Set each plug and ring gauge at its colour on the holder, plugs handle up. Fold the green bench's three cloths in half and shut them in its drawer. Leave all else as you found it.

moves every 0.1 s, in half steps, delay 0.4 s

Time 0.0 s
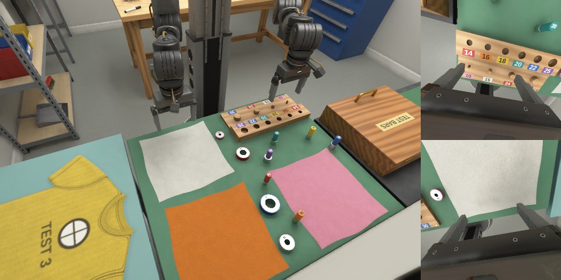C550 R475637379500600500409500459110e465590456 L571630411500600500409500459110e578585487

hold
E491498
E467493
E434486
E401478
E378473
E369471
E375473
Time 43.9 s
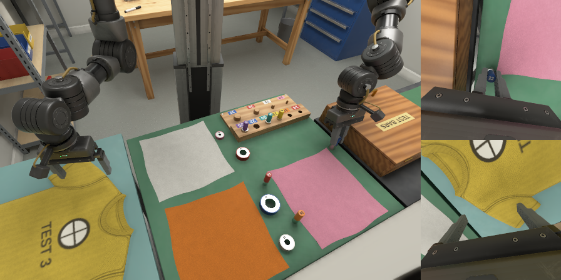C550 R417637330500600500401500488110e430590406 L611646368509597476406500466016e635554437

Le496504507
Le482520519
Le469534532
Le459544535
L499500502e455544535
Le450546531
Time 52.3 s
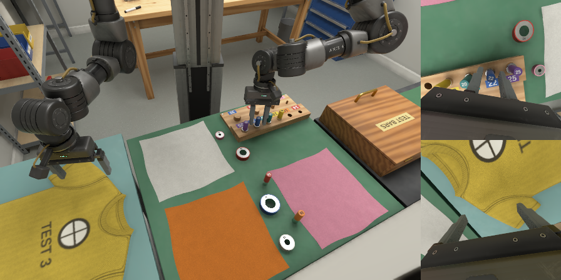C550 R417637330500600500401500488110e430591406 L545643387500597474400500501034e614568402

Le503504548
Le500504543
Le500502532
hold
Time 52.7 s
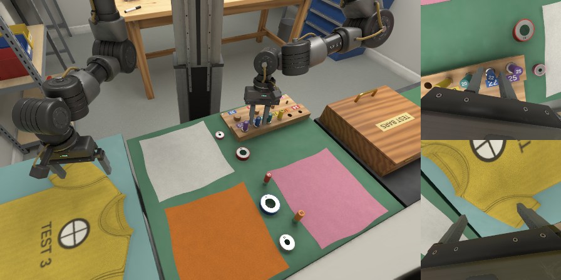C550 R417637330500600500401500488110e430591406 L546643387500597474400500501034e616571417

hold
hold
hold
L498486499
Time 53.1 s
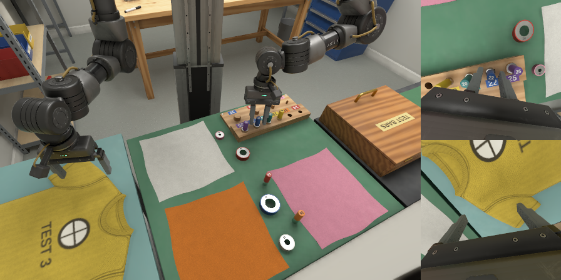C550 R417637330500600500401500488110e430590406 L546643387500596474400500501034e616572426

L497472498
L496458495e433538624
L498452489
L503464471501498498500
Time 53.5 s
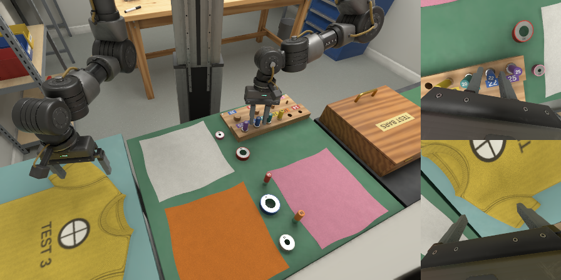C550 R417637330500600500401500488110e430590406 L546642387500596474400500501034e616573429

L502478443501496498503
L501490428500492500500
L498496417498492499505
L498498417498494499500
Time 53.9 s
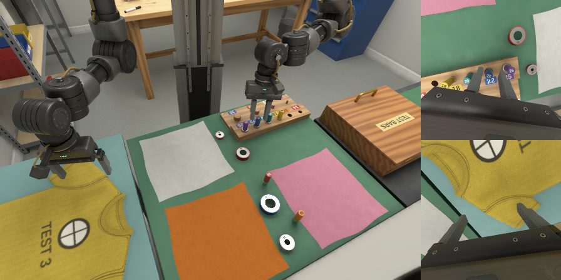C550 R417637330500600500401500488110e430590406 L545634385499597474400499501034e596581456

L499498420498494499500
L497500423500494500500
L497500423501494498503
L494500423500494500500
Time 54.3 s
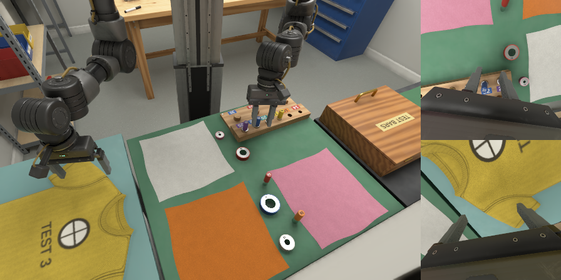C550 R417637330500600500401500488110e430590406 L545633370500597474400499497039e577588452

L495500422498494499500
L499502427500494500500
L501506431500496500500
L503510442
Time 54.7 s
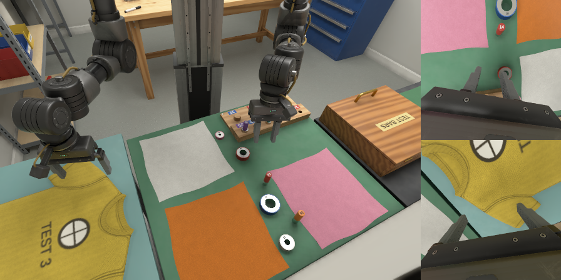C550 R417637330500600500401500488110e430590406 L545633356501597475400500493042e570590442

L505514453
L508516467
L509512477
L505506486
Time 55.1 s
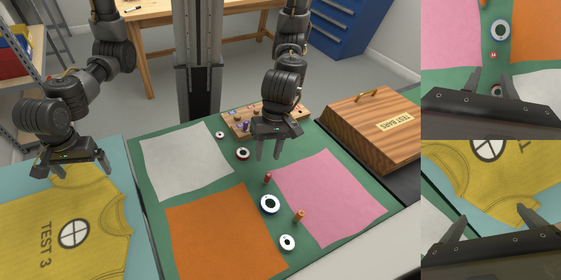C550 R417637330500600500401500488110e430590406 L544634339503597475401500489042e567590424

hold
L499500502500498500500
hold
hold
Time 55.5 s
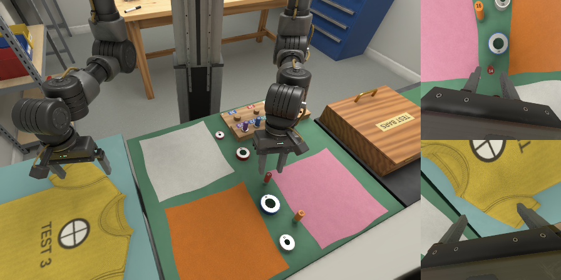C550 R417637330500600500401500488110e430590406 L546636332503597475401500489042e567590420

L500512500
L500524500
L500532500
L500534500498500499500
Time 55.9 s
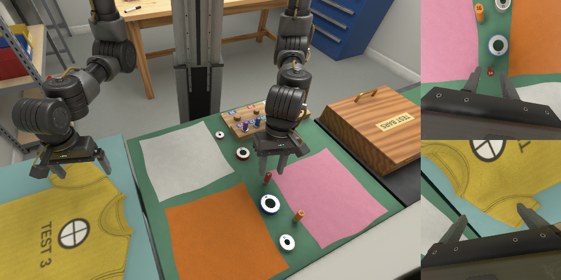C550 R417637330500600500401500488110e430590406 L546637332503597475401500488042e567590419

L499530502
L500522500
L500512500
hold
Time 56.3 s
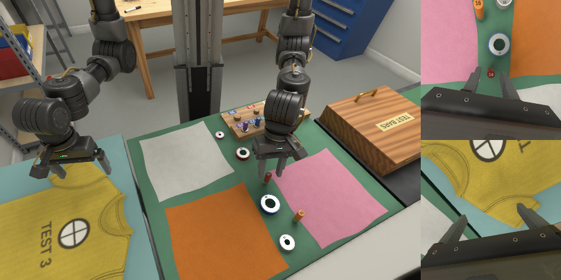C550 R417637330500600500401500488110e430590406 L546641332503597475401500488042e569590419

hold
hold
L500498500499502502494
hold
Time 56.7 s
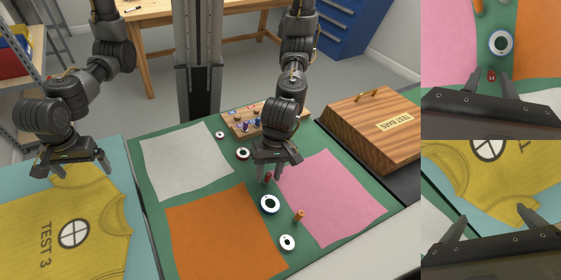C550 R417637330500600500401500488110e430590406 L546646332504597474401500488042e571589418

L500500500500500500500
hold
L500500500500500500494
hold
L500500500500500500494
